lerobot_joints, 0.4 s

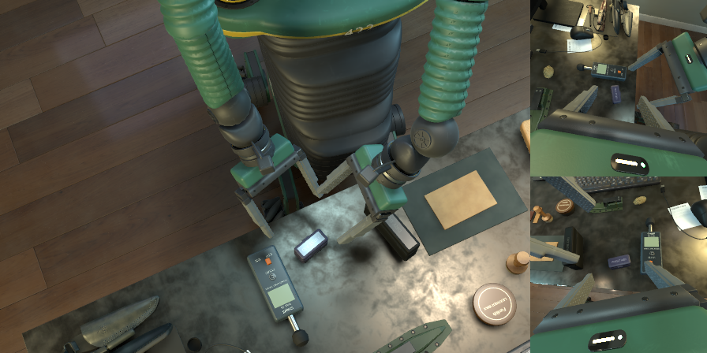R joints 31 34 18 138 139 22 -3, 473 -203 847, 53 25 -81, 43 -90 0, 109. L joints -19 42 5 94 51 37 76, 520 -134 914, 7 -58 -81, -100 -9 -2, 88. Torso joints 618. Camera 904 -291 2181, -36 4 -93, 25 97 -5
{"right_j1.pos": 31.3, "right_j2.pos": 34.0, "right_j3.pos": 17.7, "right_j4.pos": 138.1, "right_j5.pos": 139.5, "right_j6.pos": 22.5, "right_j7.pos": -2.6, "right_grip.pos": 99, "left_j1.pos": -18.6, "left_j2.pos": 42.1, "left_j3.pos": 4.5, "left_j4.pos": 93.9, "left_j5.pos": 51.5, "left_j6.pos": 37.4, "left_j7.pos": 76.1, "left_grip.pos": 80, "t1.pos": 617.7}

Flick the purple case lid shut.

{"done": true}
